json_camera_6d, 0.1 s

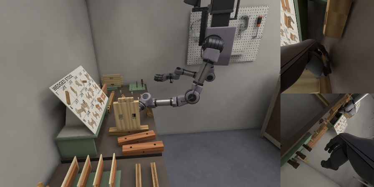R 167 -164 1572, -92 -16 35, -39 43 -82, 36, tips 15 21 124, 23 73 126, 5 73 125, -13 73 122, -33 73 109. L -66 221 1011, -4 95 -32, 100 7 8, 0, tips 15 -35 108, 22 -54 109, 5 -44 67, -12 -41 59, -27 -39 54. Base. Camera 1416, -5 -91 -40
{"right": {"position": [0.167, -0.164, 1.572], "rotation": [0.023, 0.888, 0.459, -0.386, 0.432, -0.815], "gripper": 0.036, "thumb": [0.015, 0.021, 0.124], "index": [0.023, 0.073, 0.126], "middle": [0.005, 0.073, 0.125], "ring": [-0.013, 0.073, 0.122], "little": [-0.033, 0.073, 0.109]}, "left": {"position": [-0.066, 0.221, 1.011], "rotation": [-0.092, 0.315, 0.944, 0.995, 0.066, 0.075], "gripper": 0.000, "thumb": [0.015, -0.035, 0.108], "index": [0.022, -0.054, 0.109], "middle": [0.005, -0.044, 0.067], "ring": [-0.012, -0.041, 0.059], "little": [-0.027, -0.039, 0.054]}, "base": [0.000, 0.000, 0.000]}

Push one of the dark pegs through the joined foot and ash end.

{"right": {"position": [0.167, -0.164, 1.572], "rotation": [0.023, 0.888, 0.459, -0.386, 0.432, -0.815], "gripper": 0.036, "thumb": [0.015, 0.021, 0.124], "index": [0.023, 0.073, 0.126], "middle": [0.005, 0.073, 0.125], "ring": [-0.013, 0.073, 0.122], "little": [-0.034, 0.073, 0.109]}, "left": {"position": [-0.067, 0.213, 1.012], "rotation": [-0.102, 0.316, 0.943, 0.994, 0.060, 0.087], "gripper": 0.000, "thumb": [0.016, -0.037, 0.107], "index": [0.022, -0.052, 0.108], "middle": [0.005, -0.044, 0.067], "ring": [-0.011, -0.041, 0.059], "little": [-0.027, -0.039, 0.053]}, "base": [0.000, 0.000, 0.000]}
